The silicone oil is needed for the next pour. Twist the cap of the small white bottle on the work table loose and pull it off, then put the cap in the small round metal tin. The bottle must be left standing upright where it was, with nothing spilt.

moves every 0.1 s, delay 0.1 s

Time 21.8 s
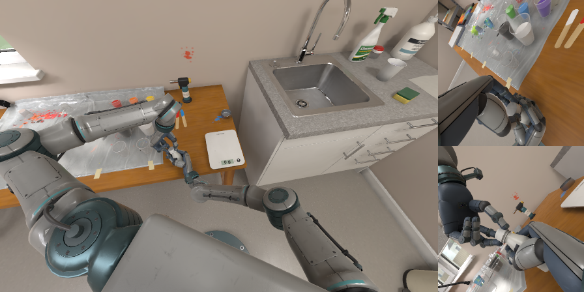C556 R441654342404490527528491596000t516552618i521560621m505539617r488551617l474553607e541615276 L447642344531593481594467491019t515471621i524438623m507437622r492470571l483469562e390574295

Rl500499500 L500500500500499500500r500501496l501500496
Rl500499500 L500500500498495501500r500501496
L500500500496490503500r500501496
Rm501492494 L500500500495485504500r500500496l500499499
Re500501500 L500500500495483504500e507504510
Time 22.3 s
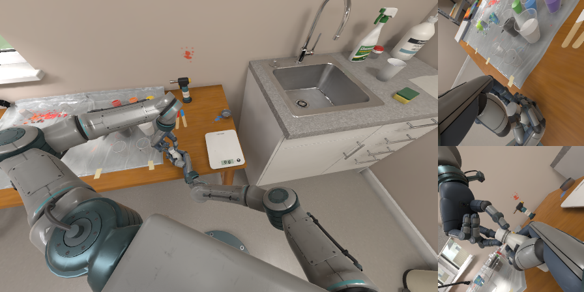C556 R441654342404490527528491596000t516552618i521560621m505538616r488551617l473552607e541615276 L447642344531593481595470506018t514471621i524439623m507436622r492472567l484469558e392574298

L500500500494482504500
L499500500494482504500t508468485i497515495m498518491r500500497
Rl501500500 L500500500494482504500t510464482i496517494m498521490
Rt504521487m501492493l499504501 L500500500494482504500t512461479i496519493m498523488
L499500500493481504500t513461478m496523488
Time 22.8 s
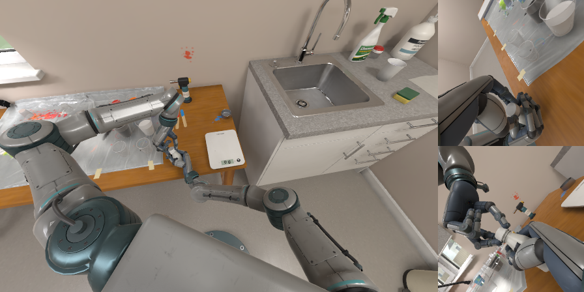C556 R441654342404490527528491596000t516552618i521560621m505537615r488551617l473553607e541615276 L447642344531593481589479540018t509471621i523440622m509436623r492472565l483469557e396576303

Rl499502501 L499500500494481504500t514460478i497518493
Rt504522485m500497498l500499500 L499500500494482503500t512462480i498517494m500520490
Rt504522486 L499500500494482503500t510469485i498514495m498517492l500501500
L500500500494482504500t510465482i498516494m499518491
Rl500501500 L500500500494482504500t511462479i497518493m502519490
